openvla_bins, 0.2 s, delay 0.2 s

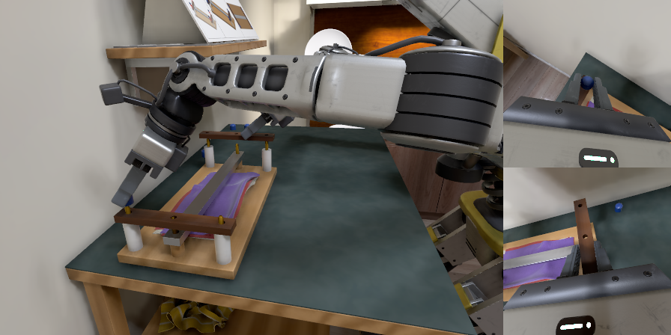R -8 -90 773, -73 54 43, 24 -39 89, 27. L -197 39 478, -59 77 26, -11 -39 91, 23. Base. Camera 342, -3 -92 -39

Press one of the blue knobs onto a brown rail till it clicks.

128 131 128 128 128 128 1 128 128 128 128 128 128 1 128 128 128
